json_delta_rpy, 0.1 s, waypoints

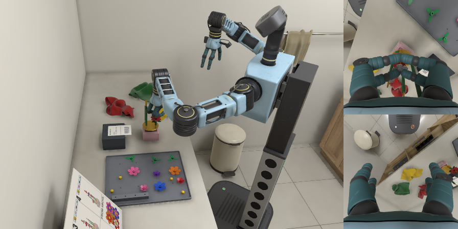R 345 -51 1189, 0 0 -100, 0 100 0, 112, tips 19 -66 131, 19 66 131, -19 66 131, -19 -66 131. L 437 292 1002, 0 0 -100, 22 97 0, 0, tips 19 6 107, 19 -6 107, -19 -10 109, -19 8 109. Base. Camera -180 1256 1855, 40 -70 -59, -85 -53 6

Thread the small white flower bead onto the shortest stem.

{"right": {"position": {"x": -0.3, "y": -0.1, "z": 0.0}, "rotation": {"roll": 0.1, "pitch": -0.1, "yaw": 0.0}}, "left": {"position": {"x": 0.1, "y": 1.4, "z": -2.4}, "rotation": {"roll": -0.1, "pitch": 0.1, "yaw": -5.0}, "thumb": {"thumb_x": 0.0, "thumb_y": -2.5, "thumb_z": -1.8}, "index": {"index_x": 0.0, "index_y": 4.5, "index_z": -2.9}, "middle": {"middle_x": 0.0, "middle_y": 5.9, "middle_z": -4.2}, "ring": {"ring_x": 0.0, "ring_y": -5.9, "ring_z": -4.1}}, "base": {"forward": 0.1, "left": -0.1, "turn_left": 0.0}}
